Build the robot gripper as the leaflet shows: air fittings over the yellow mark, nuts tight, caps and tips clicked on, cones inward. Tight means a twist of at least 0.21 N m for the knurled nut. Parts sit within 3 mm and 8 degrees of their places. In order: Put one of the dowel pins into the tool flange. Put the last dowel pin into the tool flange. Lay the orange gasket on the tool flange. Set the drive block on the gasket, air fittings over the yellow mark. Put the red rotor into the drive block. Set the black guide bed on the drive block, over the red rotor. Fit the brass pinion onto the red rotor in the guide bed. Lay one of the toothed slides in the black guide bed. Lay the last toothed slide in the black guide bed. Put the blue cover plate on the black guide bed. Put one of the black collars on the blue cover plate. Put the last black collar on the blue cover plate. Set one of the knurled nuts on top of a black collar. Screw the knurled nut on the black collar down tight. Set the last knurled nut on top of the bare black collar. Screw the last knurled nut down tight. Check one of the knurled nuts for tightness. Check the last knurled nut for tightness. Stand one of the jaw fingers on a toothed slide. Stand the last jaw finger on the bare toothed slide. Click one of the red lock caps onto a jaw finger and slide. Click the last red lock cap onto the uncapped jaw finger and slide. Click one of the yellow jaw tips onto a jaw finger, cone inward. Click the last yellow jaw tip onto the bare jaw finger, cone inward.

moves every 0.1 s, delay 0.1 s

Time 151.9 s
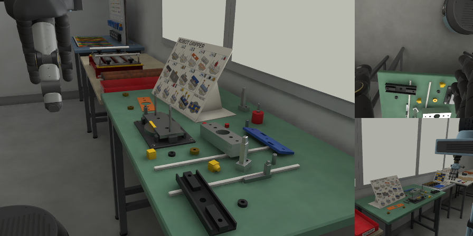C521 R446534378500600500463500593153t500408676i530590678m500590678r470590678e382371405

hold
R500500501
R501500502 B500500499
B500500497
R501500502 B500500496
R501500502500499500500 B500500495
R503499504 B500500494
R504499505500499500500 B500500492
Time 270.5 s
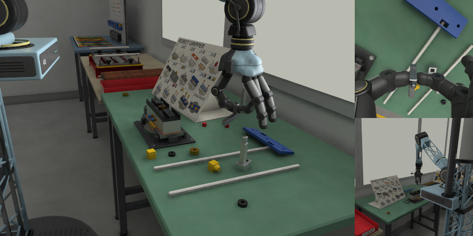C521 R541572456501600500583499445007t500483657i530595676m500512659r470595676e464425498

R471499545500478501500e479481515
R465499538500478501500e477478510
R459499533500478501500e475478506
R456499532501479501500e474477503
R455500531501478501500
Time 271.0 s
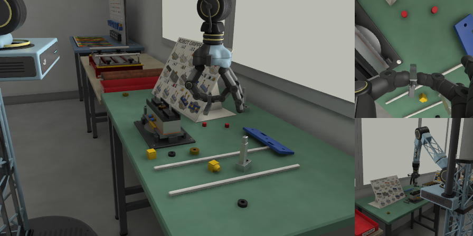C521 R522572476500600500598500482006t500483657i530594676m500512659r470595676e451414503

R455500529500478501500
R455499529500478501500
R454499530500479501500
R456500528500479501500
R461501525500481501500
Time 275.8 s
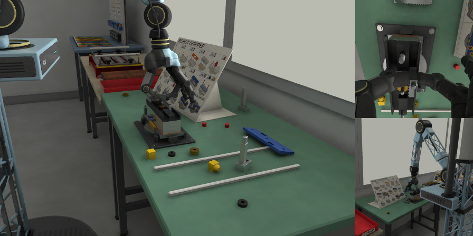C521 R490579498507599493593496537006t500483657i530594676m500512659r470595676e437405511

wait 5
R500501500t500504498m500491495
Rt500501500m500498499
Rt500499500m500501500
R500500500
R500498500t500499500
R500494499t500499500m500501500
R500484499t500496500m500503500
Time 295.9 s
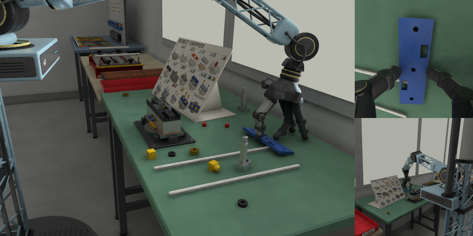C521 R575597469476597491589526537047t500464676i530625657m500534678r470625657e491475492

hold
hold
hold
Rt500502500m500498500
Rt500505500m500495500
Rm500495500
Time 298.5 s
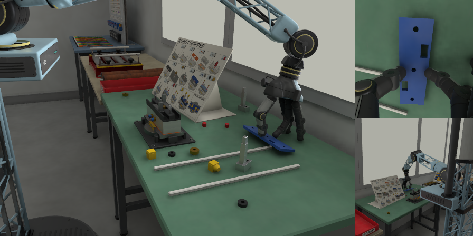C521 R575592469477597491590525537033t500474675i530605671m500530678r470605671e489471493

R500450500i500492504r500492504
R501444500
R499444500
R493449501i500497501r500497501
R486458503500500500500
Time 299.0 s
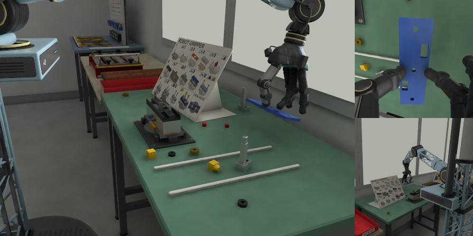C521 R574566469477597490590525537033t500474675i530596676m500530678r470596676e484456494

R473472506501500498500
R460485508501501497500
R450493509502501497500
R447497511502500497500e465453512
R445498510502500497500
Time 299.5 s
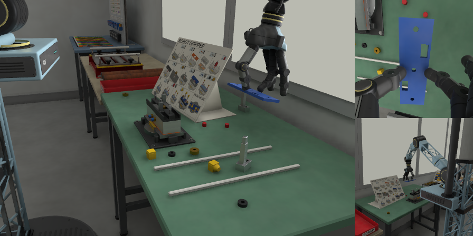C521 R556558473482598493591520537033t500474675i530595676m500530678r470595676e472436498

R444499511501500497500
R444498510501501496500
R445498511502501496500
R445498511502500497500
R445499511502500497500
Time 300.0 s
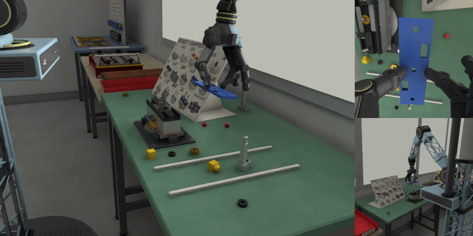C521 R525558480490599496592510537033t500474675i530595676m500530678r470595676e448411501

R445499510502500497500
R445499511502501497500
R445500511501501497500e464478499
R448501510501500497500e466481499
R458506508501500498500
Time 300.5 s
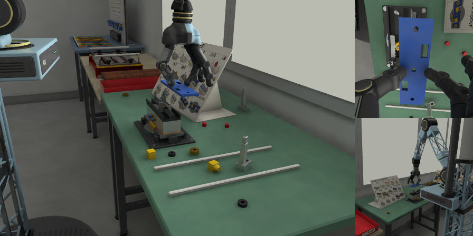C521 R497558486498600498593503536033t500474675i530595676m500530678r470595676e428397499

R470511505501500499500
R484512503501500500500
R494508502
hold
hold
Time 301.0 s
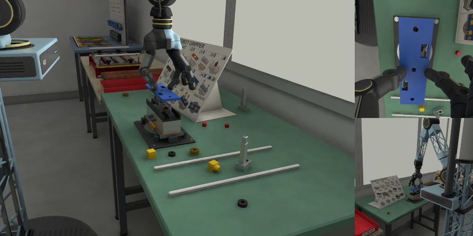C521 R488563487499600500593501536033t500474675i530595676m500530678r470595676e427396498

hold
R500500500
hold
R500501500501501499500
R500502501
R500503501501501499500
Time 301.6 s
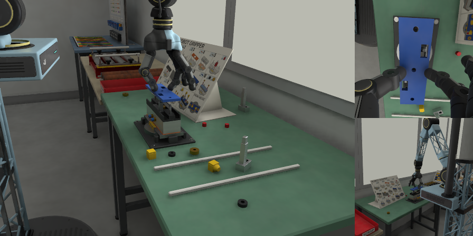C521 R488563487499600500594500535033t500474675i530595676m500530678r470595676e427396498

R501504501
R500505500
R499506500
R499506500
R500505500
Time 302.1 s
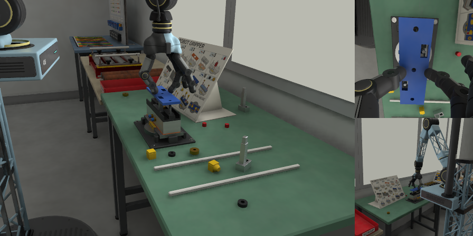C521 R488566488500600501594500535033t500474675i530595676m500530678r470595676e430398498

R500504500
R500499500
hold
hold
hold
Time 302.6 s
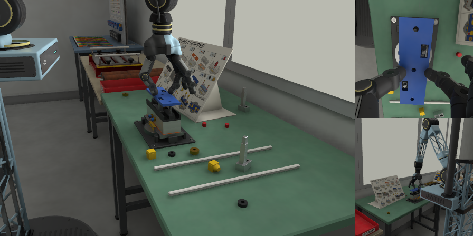C521 R489567488500600501594500535033t500474675i530595676m500530678r470595676e430398498

hold
hold
R500498499
R500497499
R500496500
R500496500
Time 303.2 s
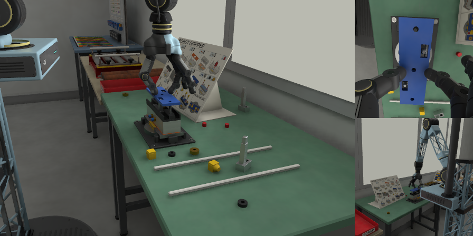C521 R489566488500600501594500535033t500474675i530595676m500530678r470595676e429397498

hold
R500499500
hold
hold
R500500499500499500500
R500500498
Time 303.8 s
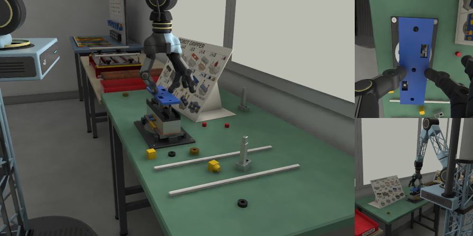C521 R489565488500600501594500535033t500474675i530595676m500530678r470595676e429397498

R500501498
R499503499
R499504499
R500504500500500499500
R500504500
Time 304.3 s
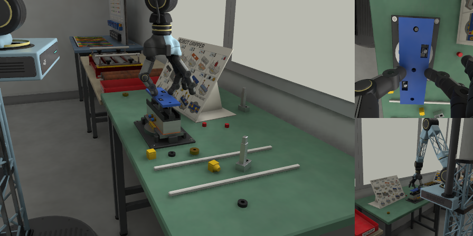C521 R489567487500600501593499536033t500474675i530595676m500530678r470595676e430398497

R500505500
R500505500
R500505500
R499504500
R500504500
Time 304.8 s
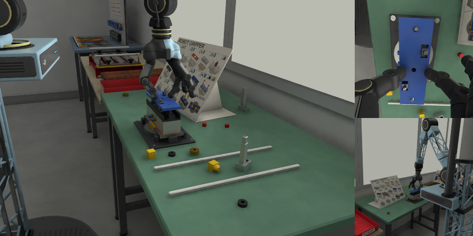C521 R489570487501600501593499536033t500474675i530595676m500530678r470595676e432399497

R500505500
R500505500
R500504500
R500504500
R500505500
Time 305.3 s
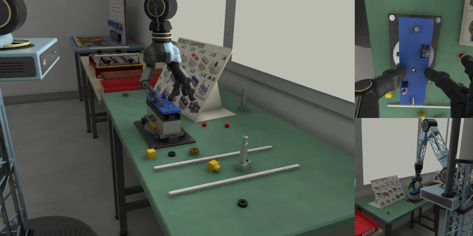C521 R489573487501600501593499536033t500474675i530595676m500530678r470595676e435401497

R500505500
R500503500
R500499500
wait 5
R499500500
R499501500t500511497i500505498m500481494r500504498
Rt500503499i500516492m500490497r500515492
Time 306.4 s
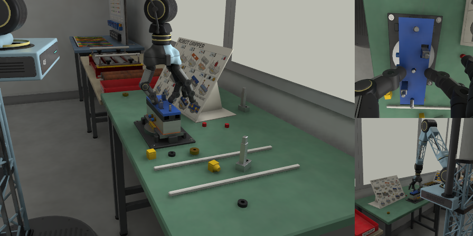C521 R489574487501600501593499536033t500474675i530596676m500530678r470595676e436401497

R500500500t500495500i500522487m500499499r500522487
R500498500t500493501i500519487m500501500r500520487
R500495500t500492501i500514489r500515489
R499490499t500495501i500510492r500510492
R500486500t500498500
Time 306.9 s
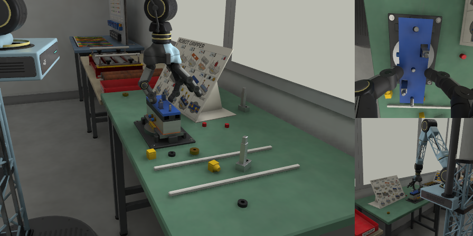C521 R489572487501600501593499536041t500467676i530622659m500531678r470622659e434400497

R500487500
R500491500
hold
hold
hold
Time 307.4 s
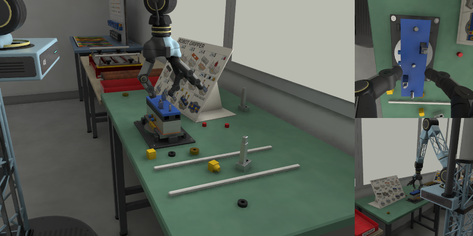C521 R489568487501600501593499536041t500466676i530625657m500531678r470625657e431398497

Rt500497501m500503501
Rt500485505m500517505
Rt500462505m500535504
Rt500448500m500548500
Rt500456495m500542495
Rt500474494m500526495
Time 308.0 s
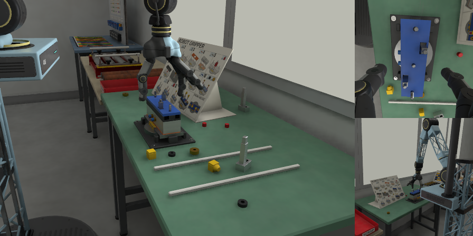C521 R489568487501600501593499536137t500419680i530625657m500579681r470625657e431398497

Rt500488496
hold
hold
R501499497t500502500m500496500
R502499492t500506500m500493500
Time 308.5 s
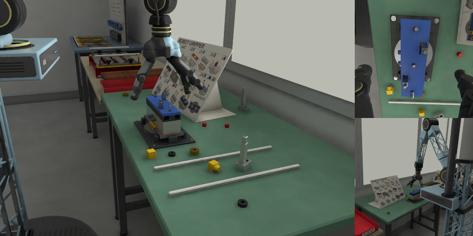C521 R489568487501600501593499536153t500409676i530625657m500589678r470625657e431398497

R504500482t500509500m500491500
R506501472t500510499m500490499
R508500463t500509499m500490499
R509500458t500508499m500490499
R509500455t500507499m500490500
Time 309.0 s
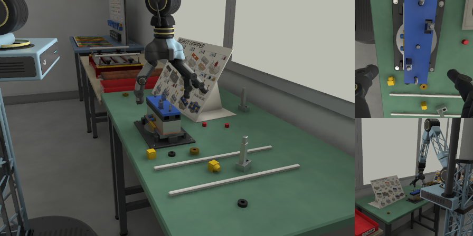C521 R491568474501600501593499536129t500422676i530625657m500574678r470625657e433399491

R509500454t500507500m500490501
R510499453t500507500m500489501
R510500453t500508500m500489500
R511500454t500508500m500489500e512508481
R511500454t500509500m500489500e512509482
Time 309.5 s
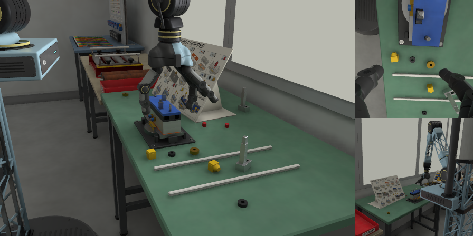C521 R496568450501600501593499536103t500432676i530625657m500558678r470625657e438401478

R512500455499500500500t500509500m500489498e511509481
R514500455t500509500m500488492
R518500457t500509500m500489488
R522501459t500509500m500490485
R524505462t500509499m500491489
